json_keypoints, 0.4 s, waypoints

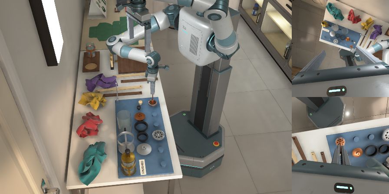R 390 -20 131, 0 0 -100, 71 71 0, 5. L 584 143 647, 0 0 -100, 0 -100 0, 128. Base. Camera 1216 1159 1377, -41 -62 -67, -83 56 -1
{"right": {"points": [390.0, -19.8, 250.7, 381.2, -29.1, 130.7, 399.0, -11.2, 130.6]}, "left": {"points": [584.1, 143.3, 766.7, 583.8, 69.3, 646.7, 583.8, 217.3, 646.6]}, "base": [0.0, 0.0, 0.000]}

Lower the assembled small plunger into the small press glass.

{"right": {"points": [392.7, -69.8, 330.7, 386.8, -78.2, 210.7, 398.9, -62.0, 210.7]}, "left": {"points": [583.8, 142.8, 767.4, 583.6, 68.8, 647.4, 583.7, 216.8, 647.4]}, "base": [0.1, -0.4, 0.000]}
